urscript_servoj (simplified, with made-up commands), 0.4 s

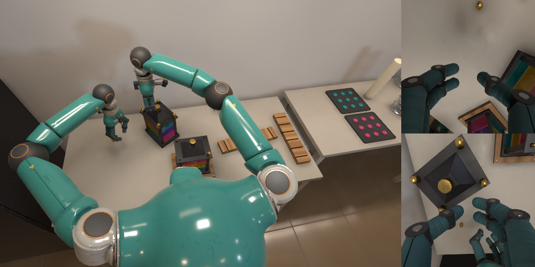R joints 110 17 -71 47 -82 99 59, 533 52 264, 0 1 -100, -100 8 0, 12, tips 0 -15 145, 12 14 146, -12 14 146. L joints 86 58 -66 92 -88 93 7, 497 204 165, -1 1 -100, 71 -71 -1, 25, tips 0 21 146, 12 -21 147, -12 -20 147. Torso joints 483. Base. Camera -148 50 953, 56 -19 -80, -28 -96 3
right: servoj([1.9261, 0.2970, -1.2306, 0.8224, -1.4375, 1.7235, 1.0215])
right: rq_move(231)
right: set_thumb([0.000, -0.015, 0.145])
right: set_index([0.012, 0.014, 0.146])
right: set_middle([-0.012, 0.014, 0.146])
left: servoj([1.4955, 1.0089, -1.1600, 1.6058, -1.5324, 1.6247, 0.1302])
left: rq_move(205)
left: set_thumb([0.000, 0.021, 0.146])
left: set_index([0.012, -0.021, 0.147])
left: set_middle([-0.012, -0.020, 0.147])
set_torso([0.483])
set_base([0.000, 0.000, 0.0000])

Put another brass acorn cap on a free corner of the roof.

right: rq_move(230)
right: set_index([0.012, 0.013, 0.146])
right: set_middle([-0.012, 0.015, 0.146])
left: servoj([1.4242, 0.9094, -1.2084, 1.2831, -1.6213, 1.5171, -0.2880])
